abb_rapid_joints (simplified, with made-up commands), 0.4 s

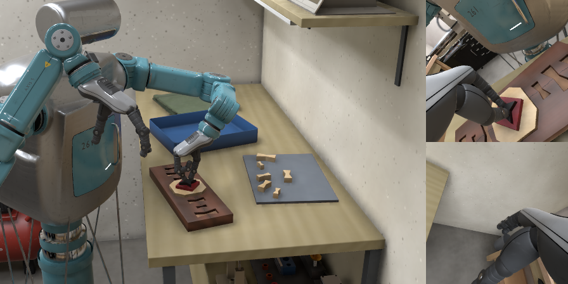R joints 98 60 -34 114 79 -115 42, 460 -330 1155, 0 0 -100, 100 0 0, 96, tips 15 -12 123, 21 106 124, 4 106 125. L joints 86 35 -77 104 112 -82 -67, 400 81 888, 0 0 -100, 69 73 0, 0, tips 14 -36 125, 16 -55 125, 6 -44 74. Torso joints 222. Base. Camera 1051 -1197 1588, -38 84 -38, 91 41 1
T_ROB_R: MoveAbsJ [98.1,59.7,-33.5,113.8,79.1,-115.3,41.8], v10, fine, tool0;
T_ROB_R: g_MoveTo 96.0;
T_ROB_R: Set_thumb [15.0,-12.0,123.1];
T_ROB_R: Set_index [21.2,105.6,124.3];
T_ROB_R: Set_middle [4.0,106.3,125.3];
T_ROB_L: MoveAbsJ [86.3,34.8,-77.1,103.6,112.5,-81.9,-67.0], v10, fine, tool0;
T_ROB_L: g_MoveTo 0.0;
T_ROB_L: Set_thumb [14.5,-36.4,124.5];
T_ROB_L: Set_index [16.1,-55.4,125.4];
T_ROB_L: Set_middle [6.4,-43.6,74.2];
Set_torso [222.0];
Set_base [0.0,0.0,0.0];

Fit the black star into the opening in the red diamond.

T_ROB_R: MoveAbsJ [98.6,59.2,-33.7,113.4,78.9,-115.6,41.8], v10, fine, tool0;
T_ROB_L: MoveAbsJ [85.5,35.8,-77.4,103.8,111.8,-81.5,-66.9], v30, fine, tool0;
T_ROB_L: g_MoveTo 3.8;
T_ROB_L: Set_thumb [16.5,-32.3,123.5];
T_ROB_L: Set_index [14.6,-65.4,125.4];
T_ROB_L: Set_middle [6.1,-43.6,74.7];
Set_torso [220.3];
